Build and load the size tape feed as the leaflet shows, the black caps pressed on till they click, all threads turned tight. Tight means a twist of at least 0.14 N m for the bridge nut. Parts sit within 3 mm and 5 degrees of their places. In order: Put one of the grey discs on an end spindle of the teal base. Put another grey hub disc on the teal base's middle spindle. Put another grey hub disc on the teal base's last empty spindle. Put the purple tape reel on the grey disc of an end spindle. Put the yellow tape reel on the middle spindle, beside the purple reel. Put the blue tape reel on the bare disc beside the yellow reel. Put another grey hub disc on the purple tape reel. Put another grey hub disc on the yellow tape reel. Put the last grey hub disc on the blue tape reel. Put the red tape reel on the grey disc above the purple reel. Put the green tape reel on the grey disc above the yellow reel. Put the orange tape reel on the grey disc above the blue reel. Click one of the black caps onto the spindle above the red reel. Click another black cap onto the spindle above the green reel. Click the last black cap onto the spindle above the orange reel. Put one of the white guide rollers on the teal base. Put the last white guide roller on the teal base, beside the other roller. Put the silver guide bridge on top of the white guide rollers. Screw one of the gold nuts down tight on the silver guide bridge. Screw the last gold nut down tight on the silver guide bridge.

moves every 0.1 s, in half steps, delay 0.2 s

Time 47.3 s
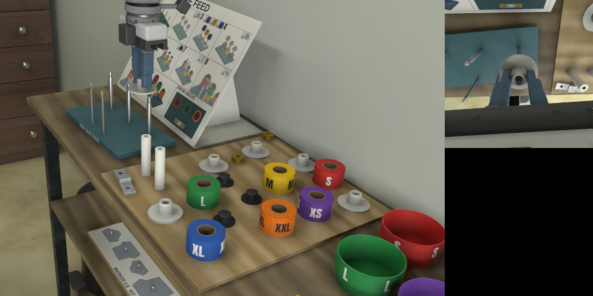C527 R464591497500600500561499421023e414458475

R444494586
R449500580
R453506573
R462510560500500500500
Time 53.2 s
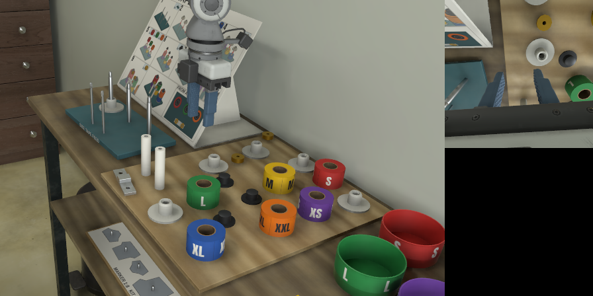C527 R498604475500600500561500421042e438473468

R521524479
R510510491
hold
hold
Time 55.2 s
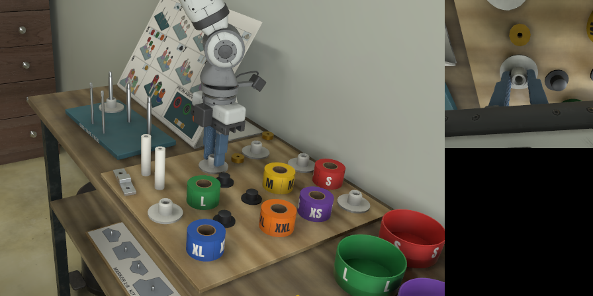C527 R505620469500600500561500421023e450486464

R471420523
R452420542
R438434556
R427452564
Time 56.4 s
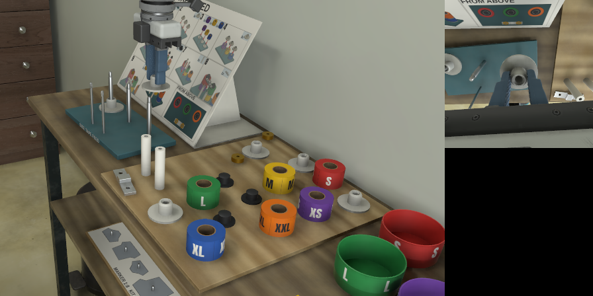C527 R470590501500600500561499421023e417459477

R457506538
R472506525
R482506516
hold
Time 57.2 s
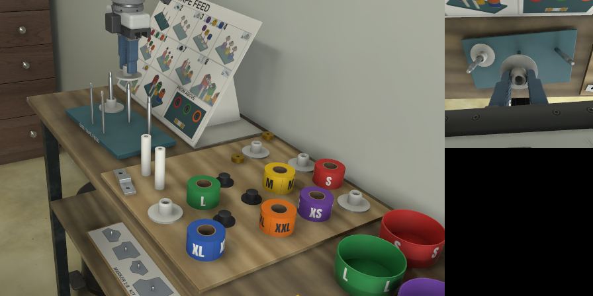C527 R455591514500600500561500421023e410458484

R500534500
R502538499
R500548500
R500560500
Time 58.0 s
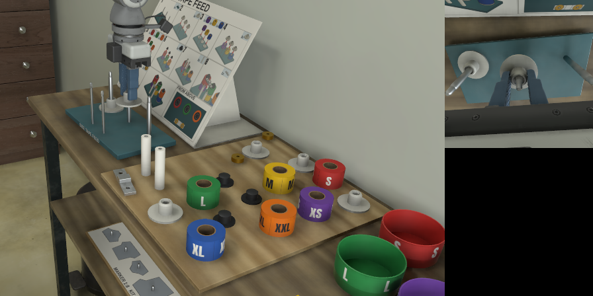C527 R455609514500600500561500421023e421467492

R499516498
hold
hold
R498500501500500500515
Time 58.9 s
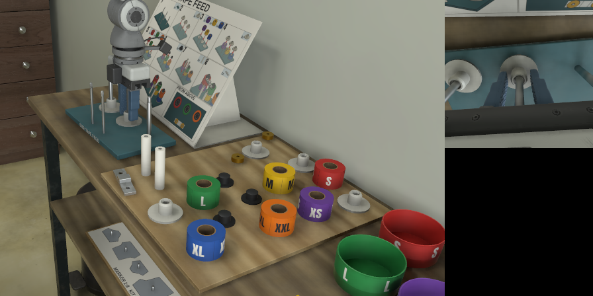C527 R455619514500600500561500421037e428474496

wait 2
R500484500
R500466500500502500500
R500438500500508500500
R502414499500514500500
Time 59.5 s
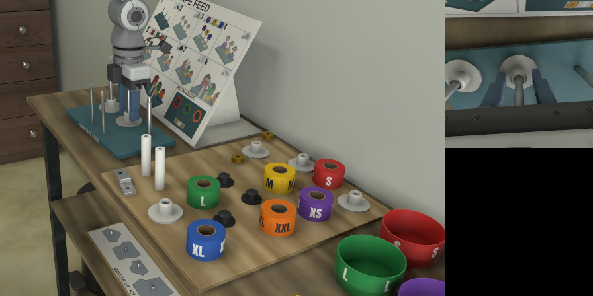C527 R455619514500600500561500421038e427473495

R509400495500518500500
R519402486500518500504
R542418473498518501500
R563440460498520501500
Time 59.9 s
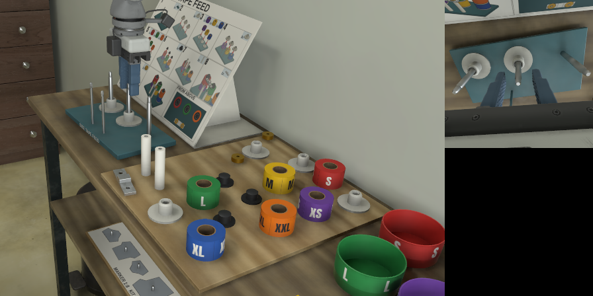C527 R456603514500600500555500416038e416462487

R581466450500520500500
R588484446500518500500
R590496446500518500500
R590500444500518500500
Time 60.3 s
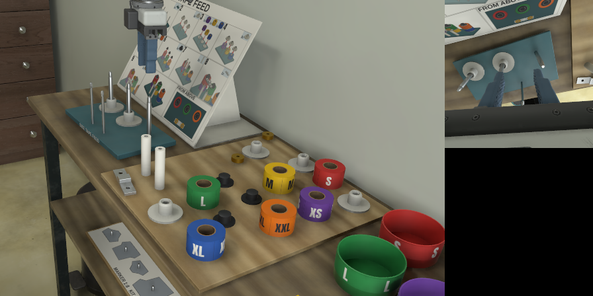C527 R466587507500600500542500409042e414458478

R590500444499518498500
R590500444498518499500
R588500444498520499500
R590502446500520500500
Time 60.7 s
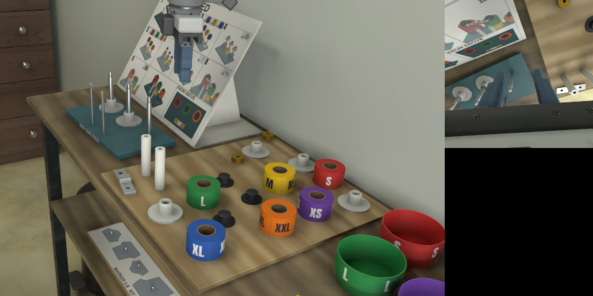C527 R486586495500600501529501404042e424463473

R595500455500518500500
R595502469499518498500
R589510503499518498500
R579524533499518498500
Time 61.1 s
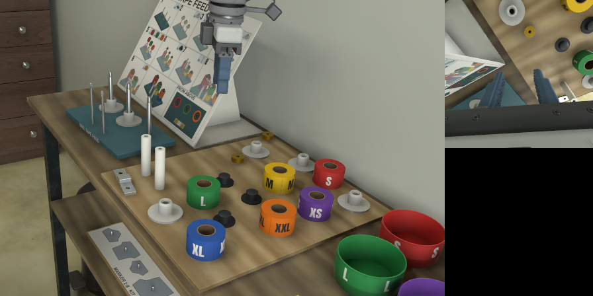C527 R508586481499600500514500401042e436471469

R556556540499518498500
R530584531500518500500
R513590517500518500500
R507582508499516498500
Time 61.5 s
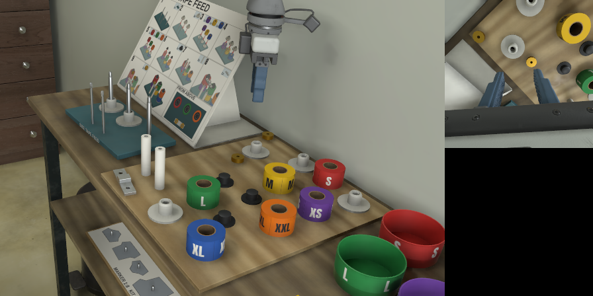C527 R525592485500600500500500400042e448484471

R501560504499510498500
R498536501500506500500
R500514500
hold
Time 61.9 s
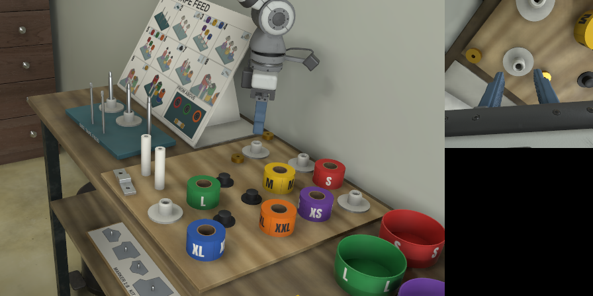C527 R527610488500600499488499401042e455495474

hold
hold
hold
R500514500
R500528500501500498500
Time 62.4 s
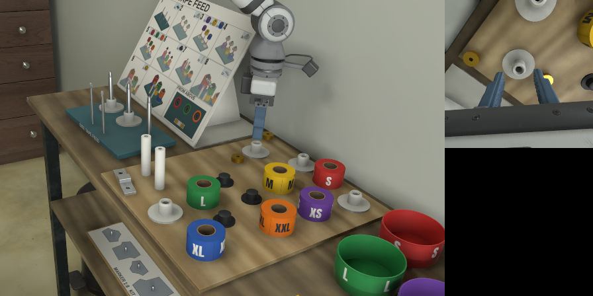C527 R527612488499600500487500401042e455496474

R500536500
R500534500500500500475
R498524501
R500512500
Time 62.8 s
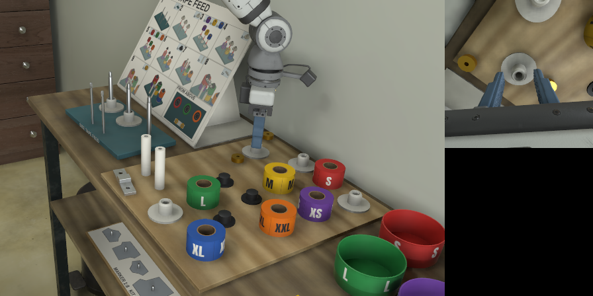C527 R527618488500600500487500401042e457499474

hold
hold
hold
hold
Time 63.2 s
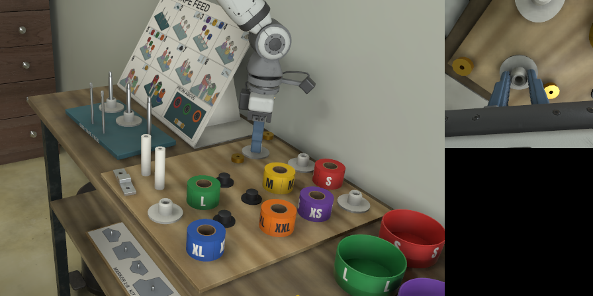C527 R527620488500600500487500401024e458501474

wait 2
R499486496
R498470488500496500500
R490450467500484500500
R477438451500474500500
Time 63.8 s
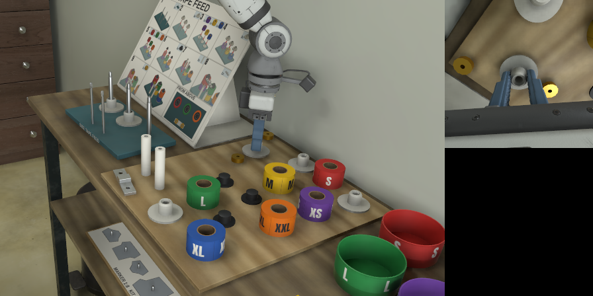C527 R527618487500600500488500401023e458500474

R453434454500470500500
R429438471500470500500
R411450497500470500500
R405462518501468502500
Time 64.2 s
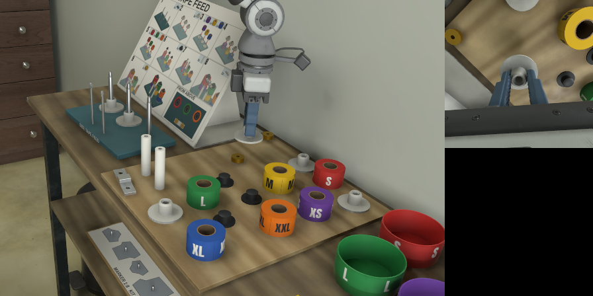C527 R519605478501600500507500400023e451488469

R403472531499468502500
R403476538499468502500
R404478542501468502500
R406480541501470502500
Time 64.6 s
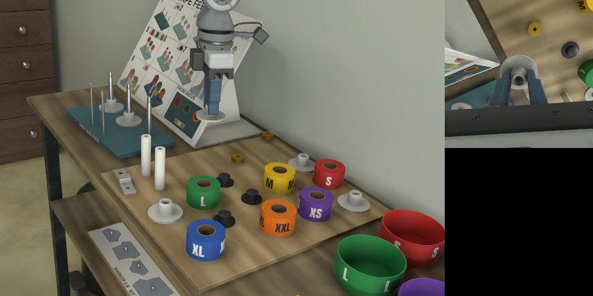C527 R502598482501600500527500404023e438473470

R411480537500472500500
R422482534500474500500
R435486528501478502500
R450490521501484502500
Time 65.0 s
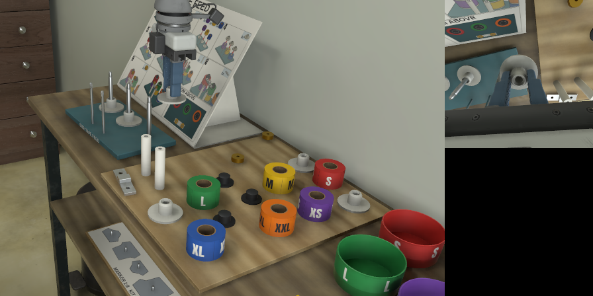C527 R479593492501600500551499414023e425463474

R467492514501490502500
R480496510500492500500
R493498504
hold
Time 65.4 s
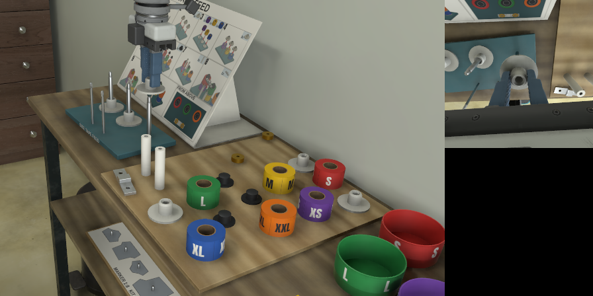C527 R469591496500600500560500420023e417459475

hold
R499512498
R499526498
R499534498
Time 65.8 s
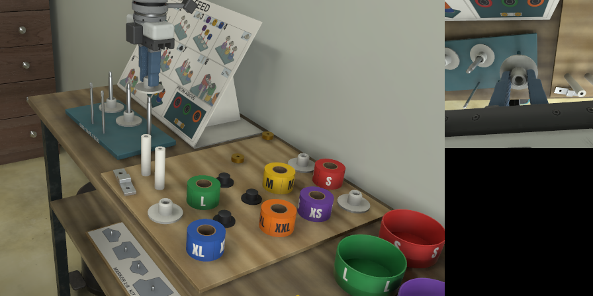C527 R469591496500600500561500421023e416459475

R499538498
R500548500
R500560500
R500574500
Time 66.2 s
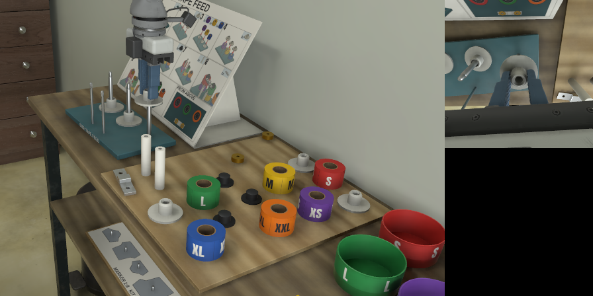C527 R469598496500600500561500421023e421462477

R500580500
R500564500
R500540500
R500516500
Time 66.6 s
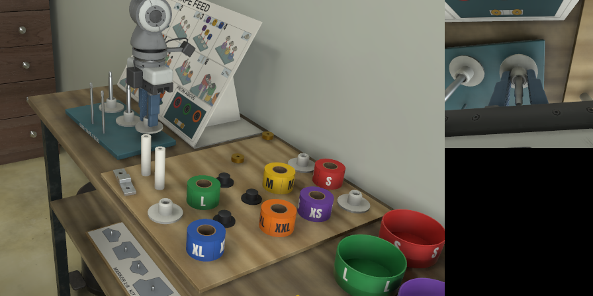C527 R469616496500600500561500421023e432471482

R500504500
hold
hold
R500500500500500500515
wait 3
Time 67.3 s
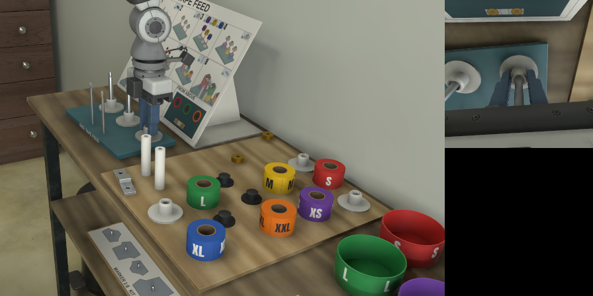C527 R469619496500600500561500421023e436475483

hold
hold
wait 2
R500484500
R500462500
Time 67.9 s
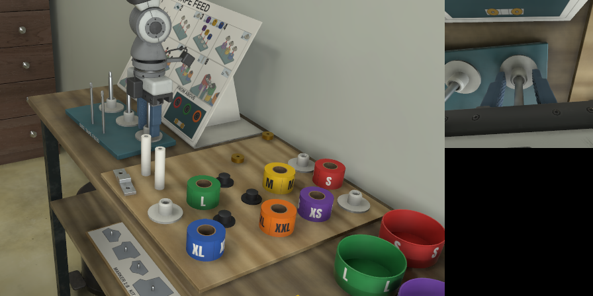C527 R469619496500600500561500421038e436475483

R500434500
R499412498
R508400493
R520400483501500502537
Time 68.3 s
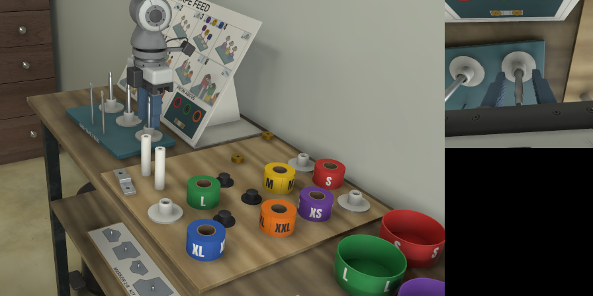C527 R469611496500600500561499421038e430470481

R545418468
R567442451
R578468441
R583486437
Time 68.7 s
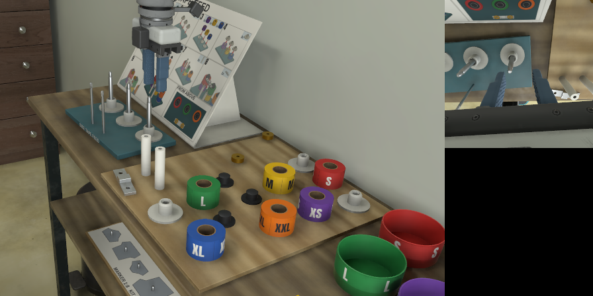C527 R474590492500600500561500421043e419460473

R587498436
R589500436
R587500434499500498500
R585500435
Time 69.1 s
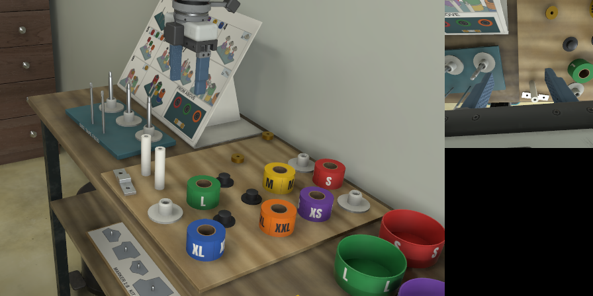C527 R492586479499600500561501421075e426463467

R585502435
R587504434
R587510436
R583518437
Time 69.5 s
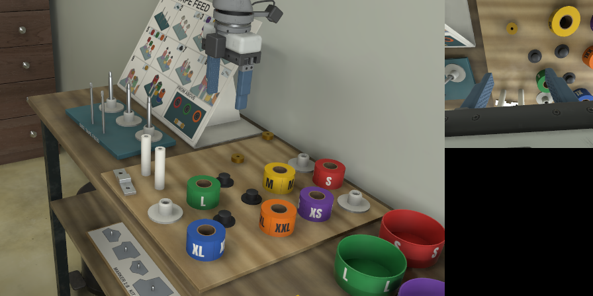C527 R510586464500600500561500421075e437471460

R582532438
R578544441
R573556445
R569562450
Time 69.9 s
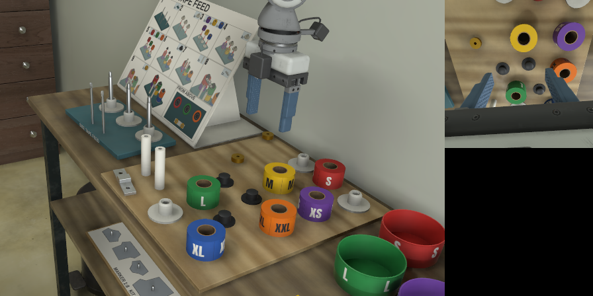C527 R529590450500600500561500421075e449484453

R561562454
R553556461
R539540471
R524524482
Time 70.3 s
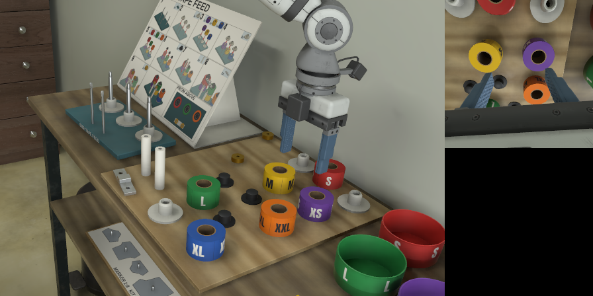C527 R544603438500600500561500421075e461504447

R510510493
hold
hold
hold
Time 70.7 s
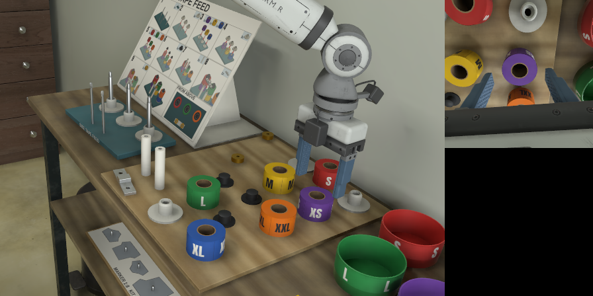C527 R550609434500600500561500421075e465515445

hold
R498516499
R497532497
R499544498
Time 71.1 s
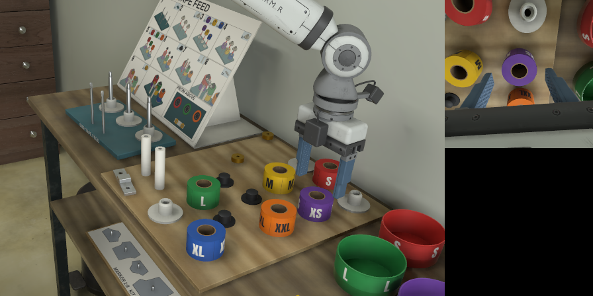C527 R550609434500600500561500421075e465515445

R500542500500500500474
R498528501
R500512500
hold
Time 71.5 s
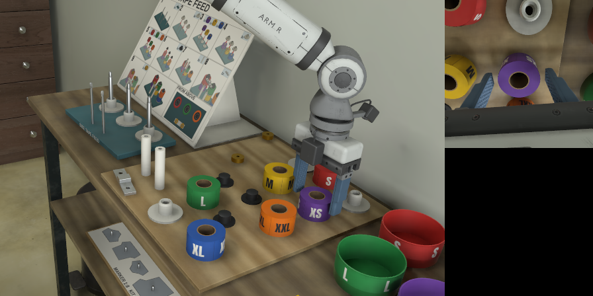C527 R550618433500600500561500421075e466519445

hold
hold
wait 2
R500484500
R495466504
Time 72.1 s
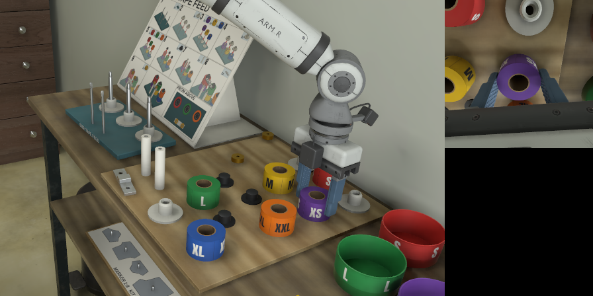C527 R550619433500600500561500421057e466521444

R480444517
R460434535
R442440551
R427458562
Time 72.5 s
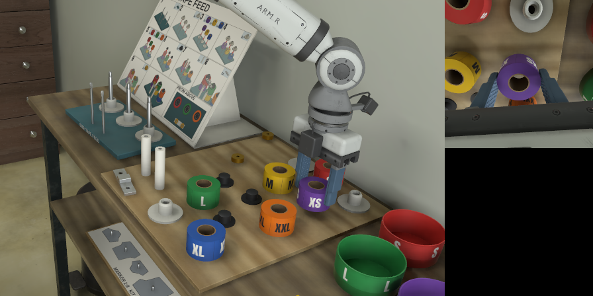C527 R548612435500600500561500421057e464514445

R422474567
R421480570
R421482572
R421484570
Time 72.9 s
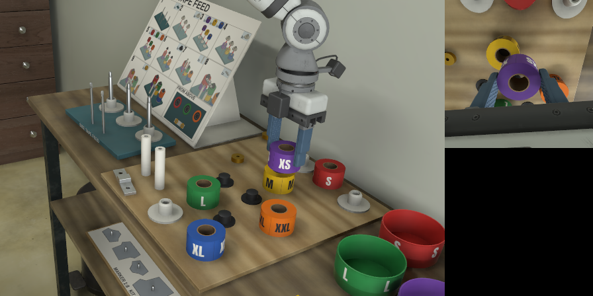C527 R534603448501600500561499421057e455494452

R421484570
R421482570
R421482570
R421484570
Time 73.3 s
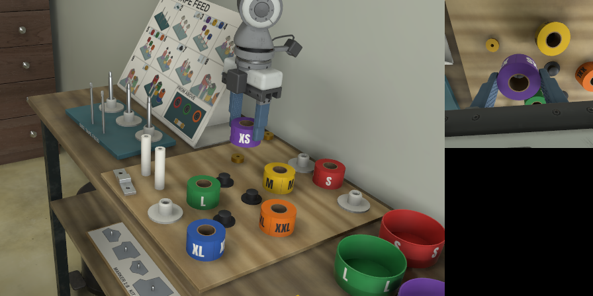C527 R516599464501600500561499421057e446480460

R421484570
R421484570
R423484569
R423484569
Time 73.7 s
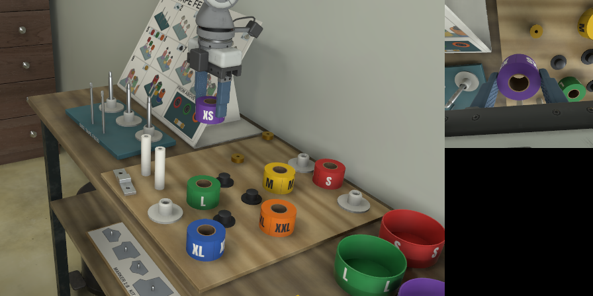C527 R499596479501600500561499421057e435471468

R421482570
R421482570
R421484570
R423484569
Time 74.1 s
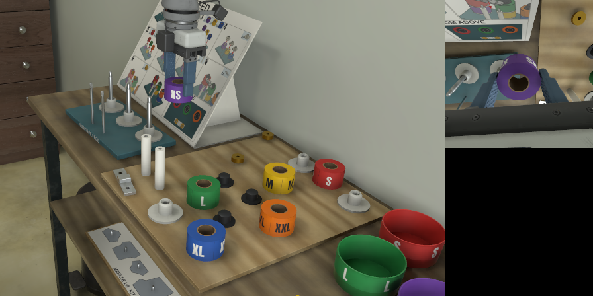C527 R482592495500600500561499421057e424464475

R423484569
R421486570
R421490570
R423496569
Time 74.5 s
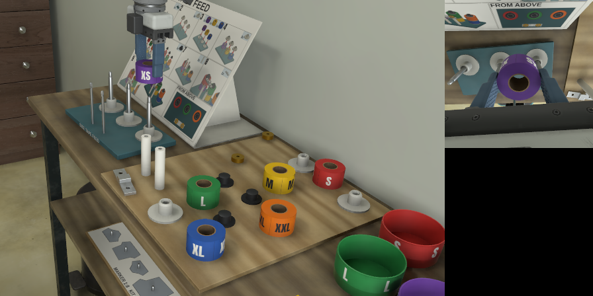C527 R465589510500600500561500421057e413459481

R430502565
R438508556
R456510540
R474508525
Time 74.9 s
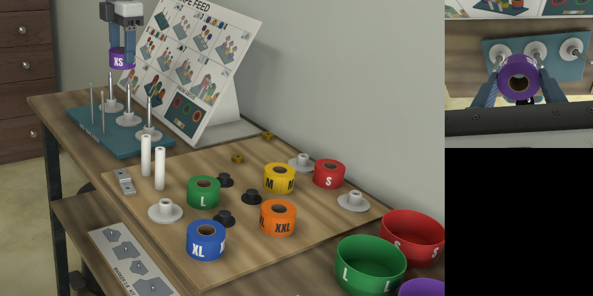C527 R450588524500600500561500421057e405457487

R488504510
hold
R500500500
hold
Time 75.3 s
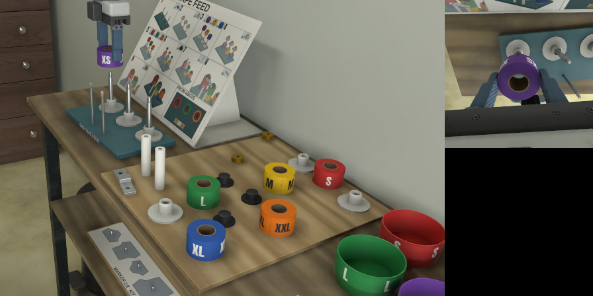C527 R441590532500600500561500421057e403457491

R500502500
R501510502
R501526502
R501550502
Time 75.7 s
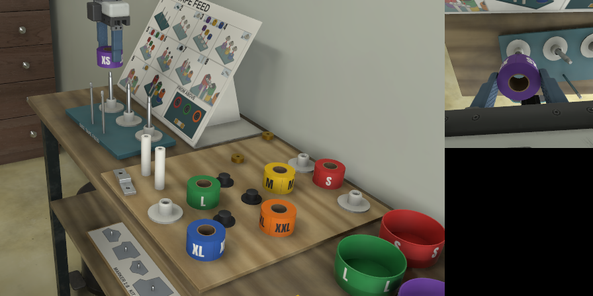C527 R441590532500600500561500421057e403458491

R501572502
R500576500
R500570500
R498558501
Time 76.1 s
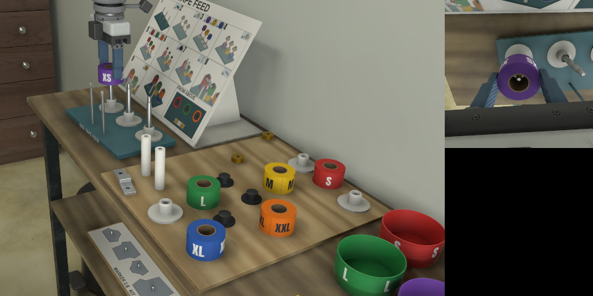C527 R442603532500600500561500421057e408463497

R498544501
R500532500
R500522500
R499512498
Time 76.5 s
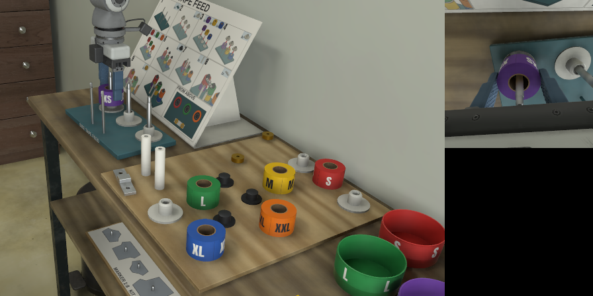C527 R441615532500600500561500421057e415471505

hold
hold
R500500500500500500515
hold
